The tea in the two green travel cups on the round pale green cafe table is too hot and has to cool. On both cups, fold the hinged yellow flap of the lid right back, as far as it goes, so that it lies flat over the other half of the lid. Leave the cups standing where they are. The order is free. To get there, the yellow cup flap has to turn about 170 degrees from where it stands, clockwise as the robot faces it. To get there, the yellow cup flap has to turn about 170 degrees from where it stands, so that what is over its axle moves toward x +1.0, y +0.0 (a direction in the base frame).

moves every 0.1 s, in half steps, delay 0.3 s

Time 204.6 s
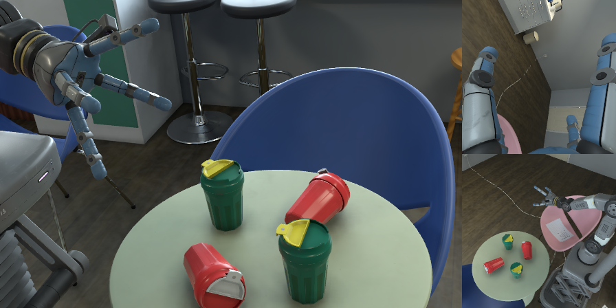C531 R462568393581529450464457417126t500427623i593500611m500572623r407500611e366515452

R503530540501488508500
R502546561504482512500t500511500m500489500
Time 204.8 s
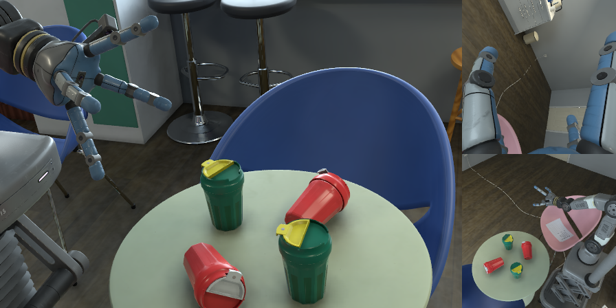C531 R462568393581529449464457417126t500427623i594500610m500572623r406500610e366515452

R502556575505478515500t500507499m500490499
R501562581505474515500t500506500m500489500
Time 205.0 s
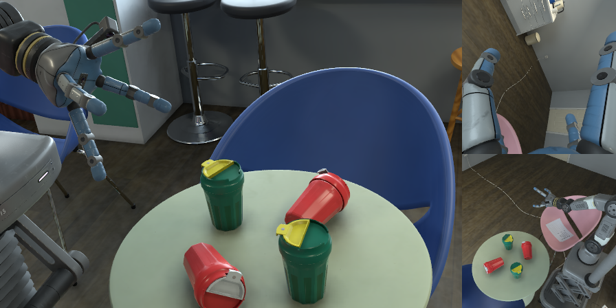C531 R462571395582531452467457416119t500433624i595500610m500566624r405500610e366515452

R501564583505472517500t500505500m500489500
R503564583503472518500t500506500m500495500
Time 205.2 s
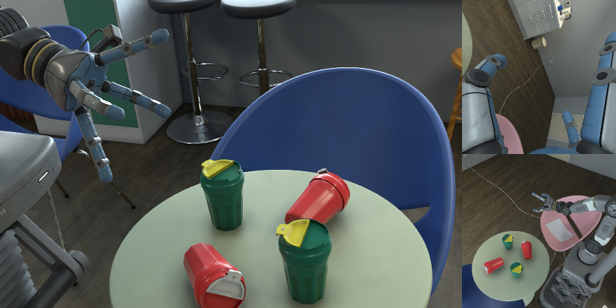C531 R462575401583534456473457414108t500439623i595500610m500561624r405500610e366515452

R503562583503472518500t500507500m500496500
R501562583503472518500m500500499
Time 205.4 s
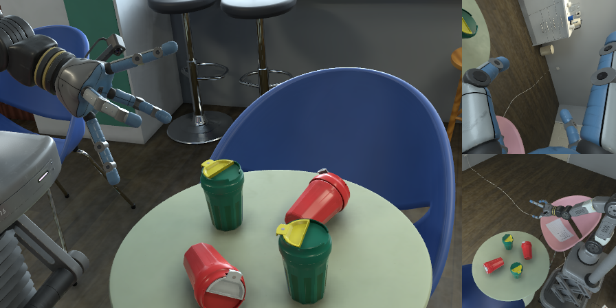C531 R463583412585541467486457411096t500444623i595500610m500553623r405500610e367515452

R501562583505470517500i501500499m500487499r499500499
R502562585505470517500t500500499i502500498m500498500r498500498
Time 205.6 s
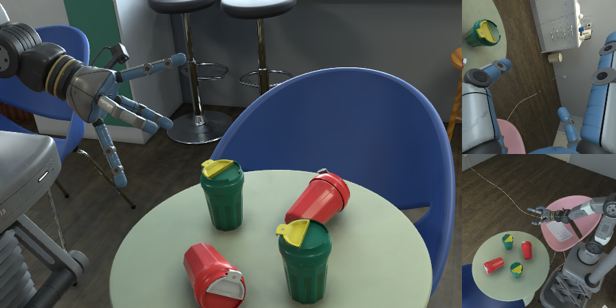C531 R463590421585547476498457410089t500447623i595500610m500550623r405500610e369515451

R501562583503470518500t500502500
R503562583503470518500
